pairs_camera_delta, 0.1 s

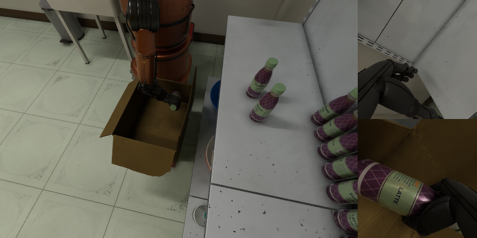R -19 -70 920, 13 50 86, 99 4 -17, 9, tips 15 22 103, 17 51 104, 3 38 101, -10 42 101. L 288 -630 701, 0 49 87, -98 -17 10, 81, tips 13 10 103, 18 -89 104, 3 -89 105, -11 -90 102. Camera 1191, 0 -49 -87

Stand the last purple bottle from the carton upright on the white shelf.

R: position x=-7 y=-12 z=-27 rotation rx=-1.5 ry=-0.4 rz=-2.4 grip=-9 thumb thumb_x=+3 thumb_y=+21 thumb_z=-7 index index_x=+0 index_y=-16 index_z=-6 middle middle_x=+0 middle_y=+0 middle_z=+0 ring ring_x=+0 ring_y=+0 ring_z=+0 | L: position x=+0 y=+0 z=+0
